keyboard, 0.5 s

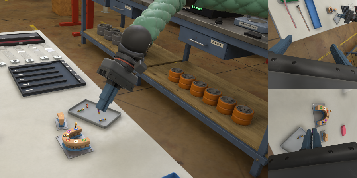R -52 387 638, -38 78 -50, -63 -62 -47, 5. L 367 200 239, -66 68 33, 4 -40 91, 110. Camera 1255, 4 45 89, 100 -9 0

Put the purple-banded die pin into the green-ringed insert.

R> a14 s63 i31 q27 j31 x5
